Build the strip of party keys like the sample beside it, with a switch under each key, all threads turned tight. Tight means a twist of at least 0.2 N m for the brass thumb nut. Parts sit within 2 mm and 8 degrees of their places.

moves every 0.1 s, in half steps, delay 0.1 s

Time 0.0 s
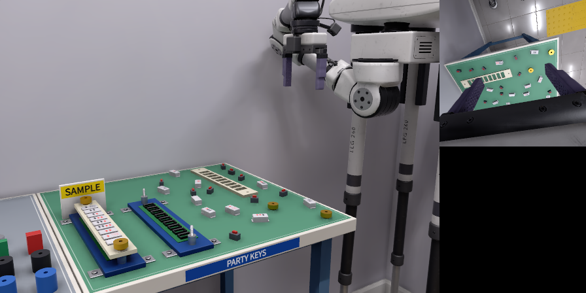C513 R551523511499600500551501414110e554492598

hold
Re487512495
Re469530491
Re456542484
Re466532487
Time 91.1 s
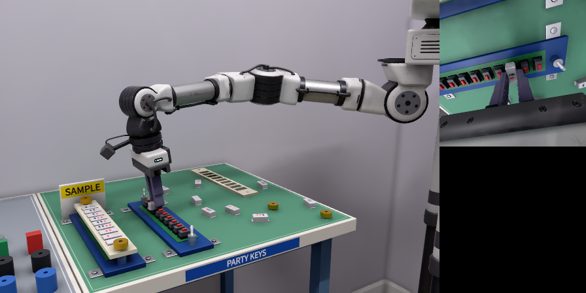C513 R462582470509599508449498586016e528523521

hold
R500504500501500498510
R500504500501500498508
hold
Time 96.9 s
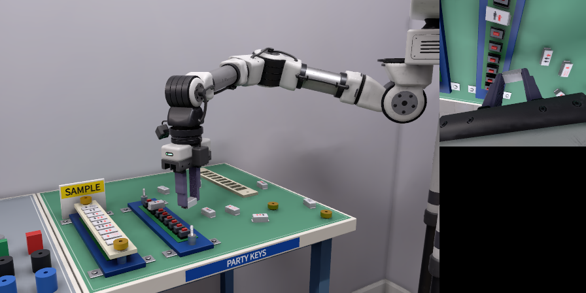C513 R480578454498600500559501580032e531512532

R497506427502552501500
R498508443499540502500
R499510459499530502500
R498514479500518500500
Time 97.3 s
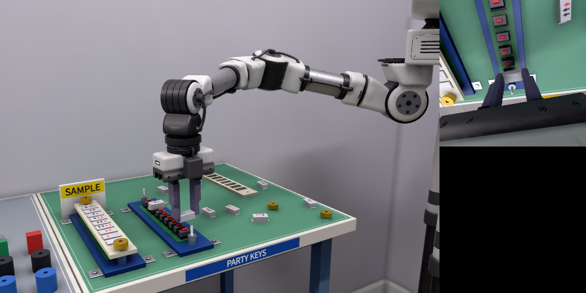C513 R480579440497600500583502556032e529512517

R500514491
R500508500
hold
hold
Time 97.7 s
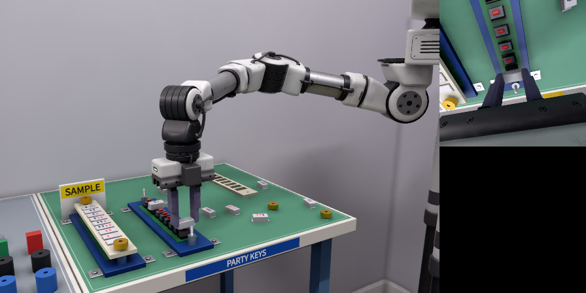C513 R480581438498600500586502551032e529514514

hold
R498502499
R496506498
R496508498
R498510499
R500510500
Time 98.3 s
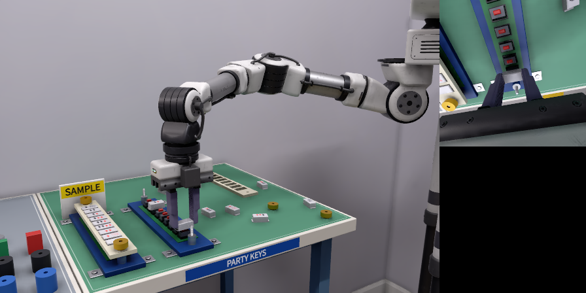C513 R479582438498600500586502551032e529515514

R500508500
R500508500
R500506500
hold
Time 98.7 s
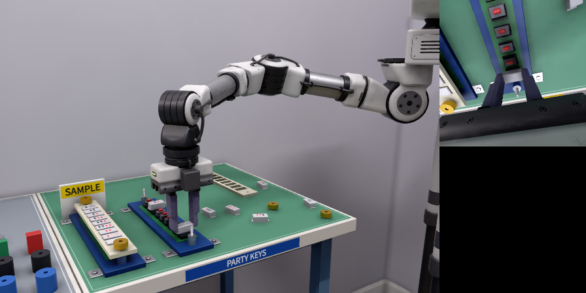C513 R479583438498600500586502551032e529515514

hold
R500504500503500499511
hold
hold
R502504501500500500500
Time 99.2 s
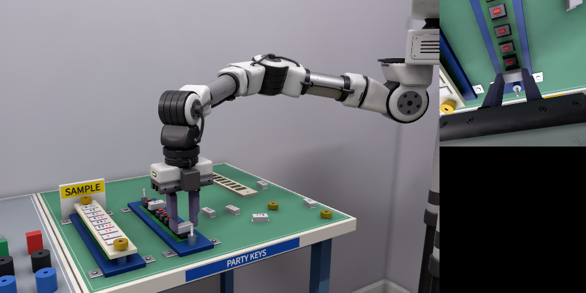C513 R479583438498600501586502551032e529515513

hold
R500500500
hold
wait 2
R499484502500498500500
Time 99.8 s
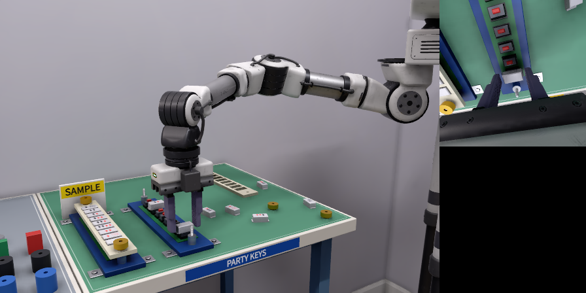C513 R479584438498600501586502551043e529515513

R502470505500492500500
R512468520500476500500
R525480535498456499503
R533488553498438499500
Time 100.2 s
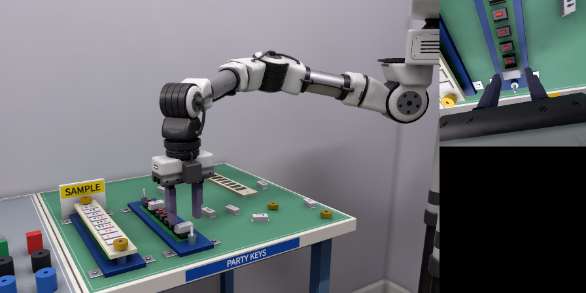C513 R480579439498600501582501558043e529513515

R540494561498426499500
R543496565498422499500
R543498565496422498500
R543498565498422499500
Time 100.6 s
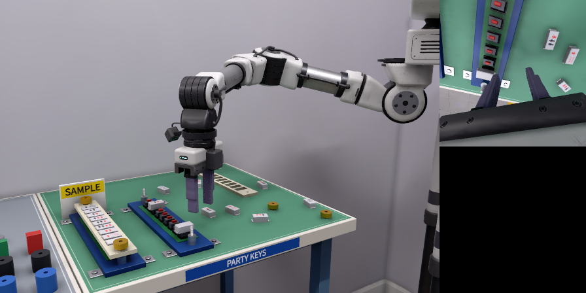C513 R488578451498600500544501590046e531510531

R543498565498422499500
R543502565500422500500
R542506562500422500500
R537514555501430498500
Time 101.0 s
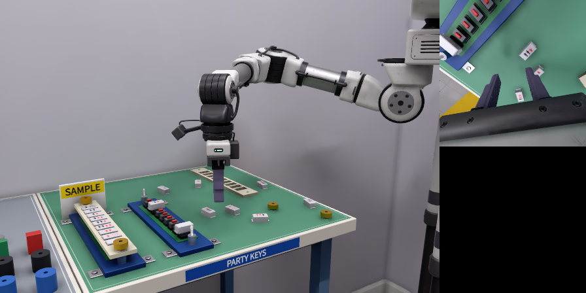C513 R497578465499600499489501599046e535510548

R531520545501438498500
R520524531500452500500
R512524520500464500500
R504520509500476500500
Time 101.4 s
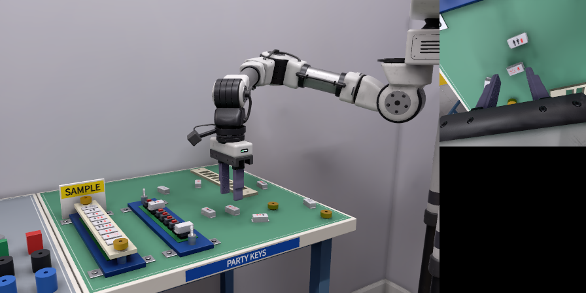C513 R504582475499600500447500585046e539513558

R502514501500486500500
R500508500501494498500
hold
R500500500500500500500
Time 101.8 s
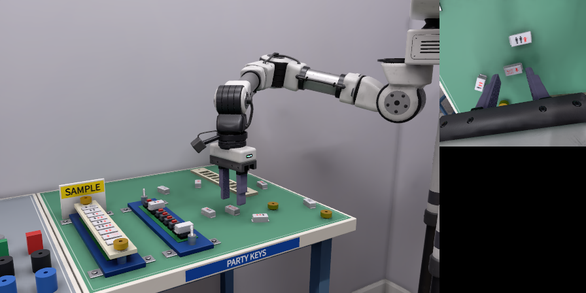C513 R505585476500600500437500577046e539515559

hold
R500500500
R498506499
R498514499
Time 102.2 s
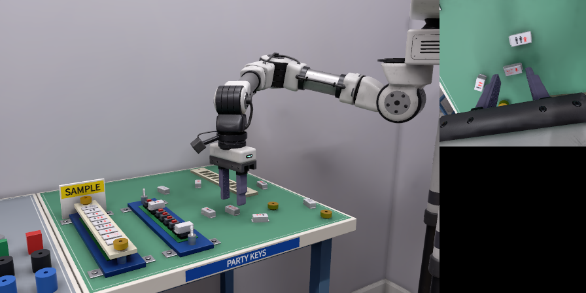C513 R505585476500600500437500577046e539515559

R498522499
R498524499
R498518499
R500512500
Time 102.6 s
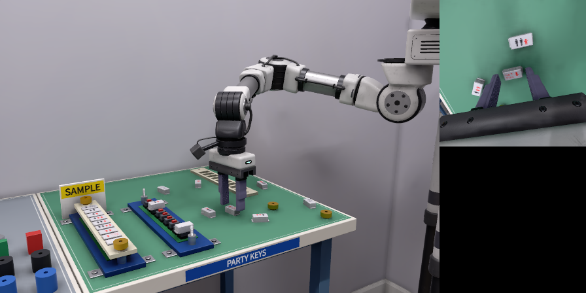C513 R504589476500600500437500577046e538517558

hold
hold
hold
R500500500498500499492
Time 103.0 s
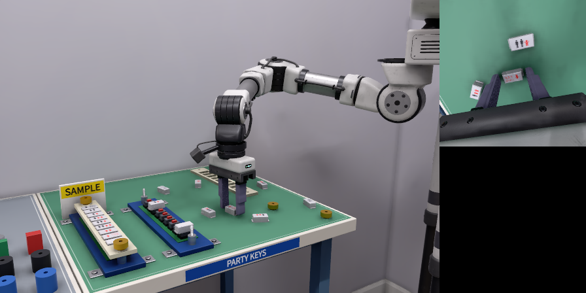C513 R504591476500600500437500577046e538518558

hold
R500500500500500500500
hold
hold
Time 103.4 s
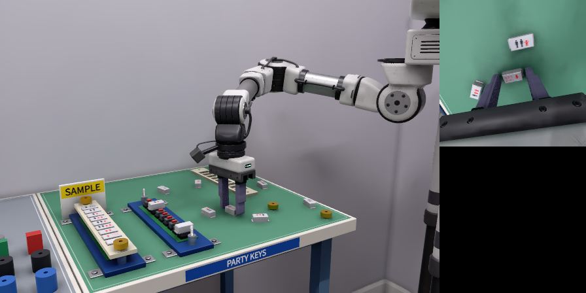C513 R504591476500600500437500577038e538518559

R500500500500500500492
hold
R500500500500500500492
hold
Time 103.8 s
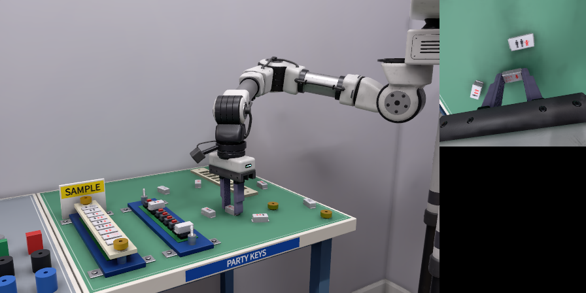C513 R504591476500600500437500577032e538518559

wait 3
R500484500500498500500
R498468499500494500500
R494456495500478500500
R487454486500462500500
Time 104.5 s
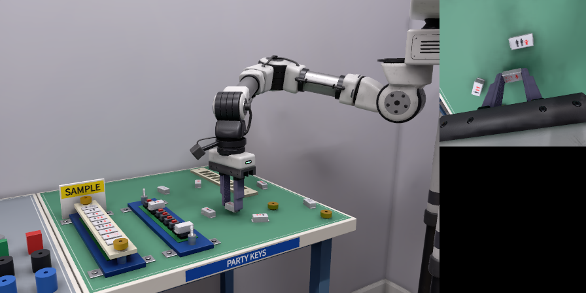C513 R504587476500600500435500576032e539516559

R474458471500448500500
R462466456500440500500
R454478445500434500500
R450490440499434502500
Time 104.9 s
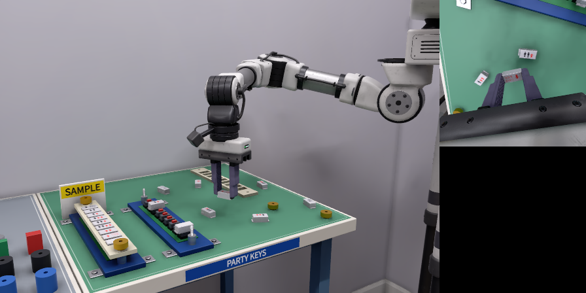C513 R499579470500600501413500550032e536514552

R450498440499434502500
R450502440499434502500
R450504440501434503500
R449504442499436502500
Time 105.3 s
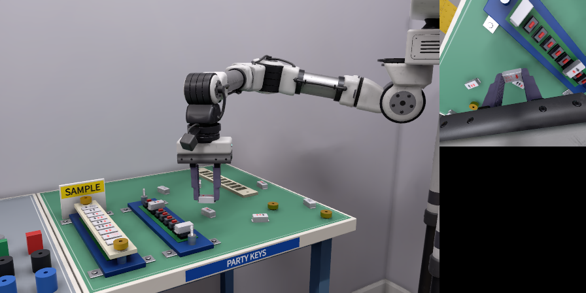C513 R489577458500600501400500504032e531517537

R455504448499440502500
R460506455499448502500
R469508464499458502500
R480510474499470502500
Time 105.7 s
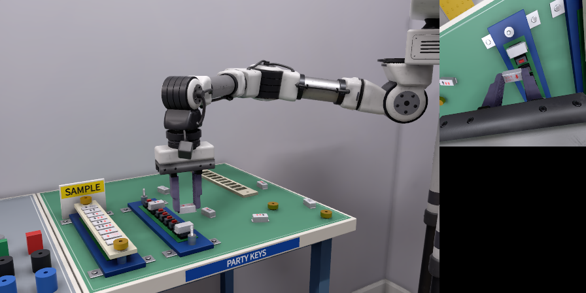C513 R479578447499600502407499462032e528521522

R489514487499484502500
R496514495499494502500
hold
hold
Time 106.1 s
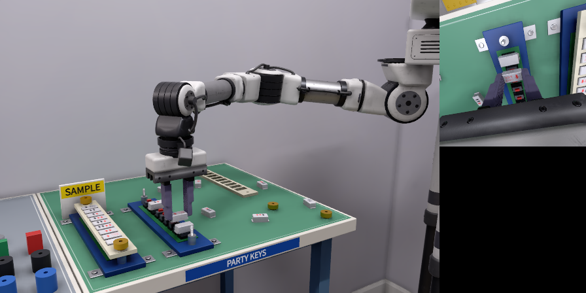C513 R476580443498600501414498449032e528523518

hold
R502504501
R503510499
R503512499
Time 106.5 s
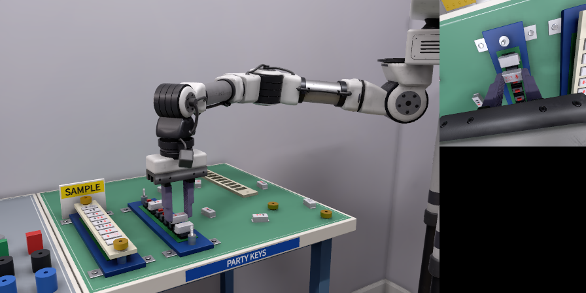C513 R476581443497600501414498449032e528523518

R500512500501498503500
R500510500
R500508500500500500500
R500506500
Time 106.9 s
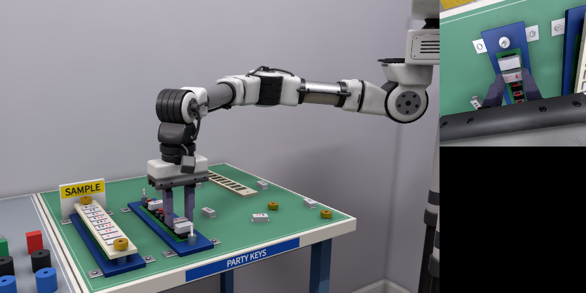C513 R476583443496600501414497449032e528524519

R500506500
hold
hold
R500506500500500500511
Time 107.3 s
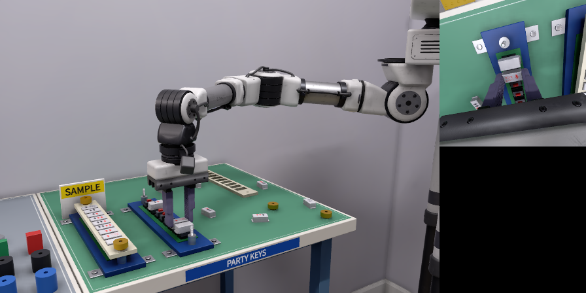C513 R476583443497600501414498449032e528524518

R500504500
hold
hold
hold
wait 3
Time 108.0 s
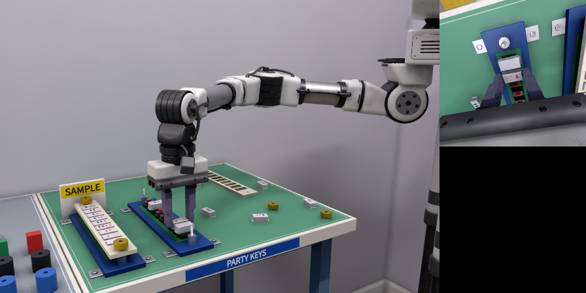C513 R476584443497600501414498449042e528524518

hold
R500498500
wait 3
R499484502500498500500
R500468509500496500500
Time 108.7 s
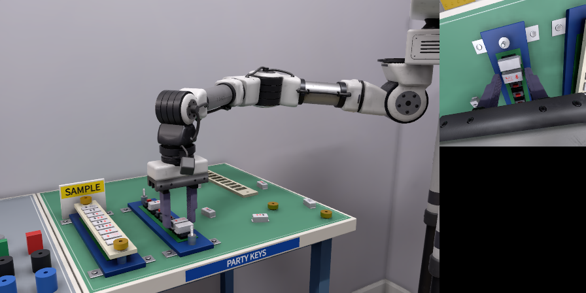C513 R476584443497600501414498449043e528524518

R501468537500486500500
R504480567498476499503
R505492595498466499500
R505494608498460499500
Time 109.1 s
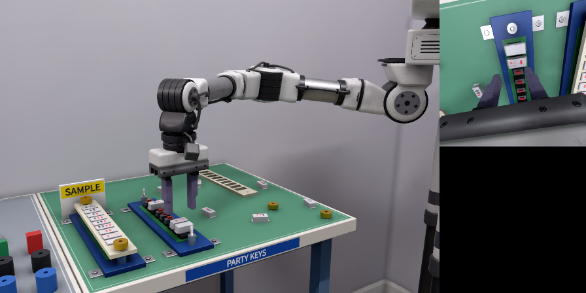C513 R477578450497600501419498441043e528521526

R507496614498458499500
R508498616499458497500
R508500616499458497500
R506500615498456499500
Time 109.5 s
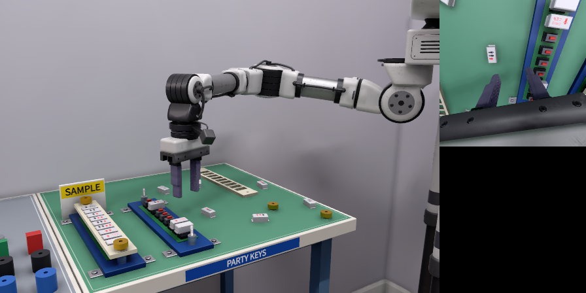C513 R478578474497600500440498420046e533521547

R508500616500456500500
R508500616501458498500
R506500615501458498500
R505502613500458500500
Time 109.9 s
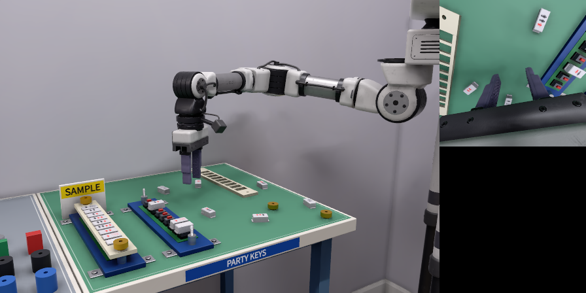C513 R480578498499600499468499405046e542522566

R505508604500462500500
R506514589500466500500
R506522564501474498500
R503528542501480498500
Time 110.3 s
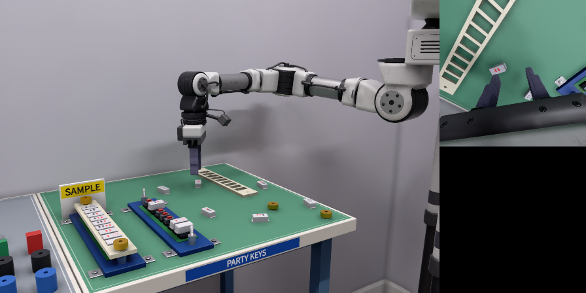C513 R482580520499600499495499400046e551523579

R501526521500486500500
R500518509500492500500
hold
R500504500
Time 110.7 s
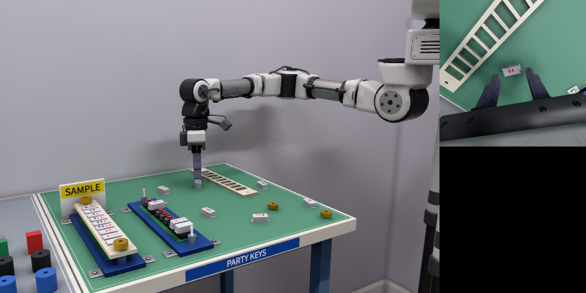C513 R482584526500600500506500400046e554526582

hold
hold
R500506500
R501514503
